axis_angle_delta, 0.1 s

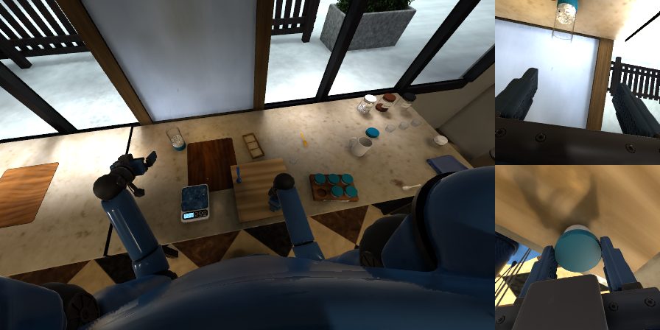R 379 -203 62, 0 0 -100, 71 -71 0, 56. L 576 330 312, 85 0 -53, 0 100 0, 94. Base. Head -10 57. Camera 99 -12 894, 53 -10 -84, -18 -98 0

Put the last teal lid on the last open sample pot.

right position: 0.0 0.0 0.0; gripper: 7.1
left position: 0.0 0.0 0.0
base: 0.0 0.0 0.0
head: 0.0 -0.1
